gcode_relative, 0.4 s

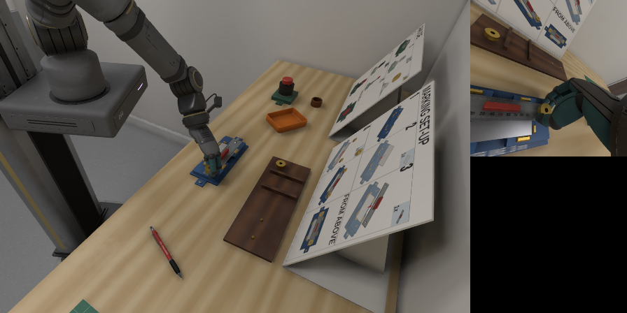R 431 -141 32, 1 1 -100, 52 -86 0, 19, tips 13 22 104, 17 52 104, 4 54 105. Camera 512 -654 539, -3 74 -67, 100 8 4

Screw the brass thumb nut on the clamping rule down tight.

G91 G1 X-0.3 Y-1.0 Z-0.5 A0.2 B0.2 C-49.7 S2.6
